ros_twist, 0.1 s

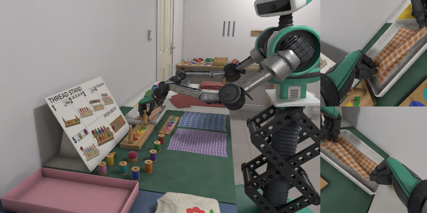R 659 -138 46, 7 16 -98, 98 19 10, 0, tips 14 43 125, 21 50 125, 4 47 126, -13 47 122, -28 49 109. L 683 73 44, 11 -3 -99, -94 32 -11, 0, tips 17 -45 124, 22 -54 126, 3 -47 126, -13 -47 122, -27 -49 109. Base. Camera 331 1307 496, 21 -93 -30, -97 -22 1

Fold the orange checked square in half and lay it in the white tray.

right_twist: {linear: {x: -0.004, y: 0.000, z: 0.023}, angular: {x: 0.00, y: 0.00, z: 0.00}}
right_gripper: {position: 0.000}
right_thumb: {thumb_x: 0.000, thumb_y: 0.000, thumb_z: 0.000}
right_index: {index_x: 0.000, index_y: 0.000, index_z: 0.000}
right_middle: {middle_x: 0.000, middle_y: 0.000, middle_z: 0.000}
right_ring: {ring_x: 0.000, ring_y: 0.000, ring_z: 0.000}
right_little: {little_x: 0.000, little_y: 0.000, little_z: 0.000}
left_twist: {linear: {x: 0.000, y: -0.001, z: 0.020}, angular: {x: 0.00, y: 0.00, z: -0.26}}
left_gripper: {position: 0.000}
left_thumb: {thumb_x: 0.000, thumb_y: 0.000, thumb_z: 0.000}
left_index: {index_x: 0.000, index_y: 0.000, index_z: 0.000}
left_middle: {middle_x: 0.000, middle_y: 0.000, middle_z: 0.000}
left_ring: {ring_x: 0.000, ring_y: 0.000, ring_z: 0.000}
left_little: {little_x: 0.000, little_y: 0.000, little_z: 0.000}
cmd_vel: {linear: {x: 0.000, y: 0.000}, angular: {z: 0.00}}
